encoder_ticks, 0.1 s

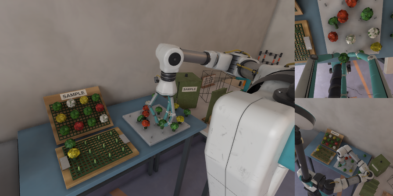R joints 86 46 -78 118 -93 98 17, 413 -114 908, 0 0 -100, -58 -82 0, 32, tips 0 -22 199, 19 11 199, -21 12 199. Torso joints 302. Base. Camera -32 310 1345, 71 -53 -47, -57 -82 6
3022,2569,1163,3393,992,3164,2241,32,0,-22,199,19,11,199,-21,12,199,302,0,0,2048

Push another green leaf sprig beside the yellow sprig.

3043,2518,1170,3375,1012,3184,2277,17,0,-17,197,11,7,196,-13,7,196,302,0,0,2048
